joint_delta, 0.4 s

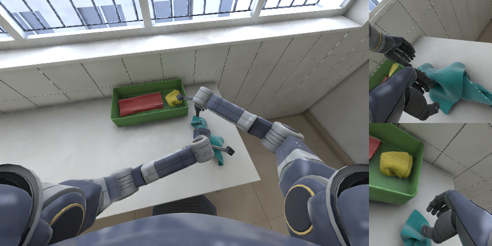R joints 22 53 -81 76 24 -74 66, 565 -77 862, -10 2 -99, 98 -18 -10, 31, tips 15 24 124, 21 70 126, 4 70 125, -12 70 122, -27 73 109. L joints -8 19 -60 93 -15 -82 57, 379 -95 853, 2 0 -100, -98 19 -2, 31, tips 15 -24 124, 21 -70 125, 4 -70 125, -12 -71 122, -28 -73 109. Torso joints 638. Base. Head 0 58. Camera 103 -1 1485, 53 0 -85, 0 -100 0

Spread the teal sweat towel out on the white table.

R496491495496478504516501t500500500i500501499m500500499r500500500l500500500 L495499502492494499515500t500500500i500500500m499500500r500500500l500499500 B500500500
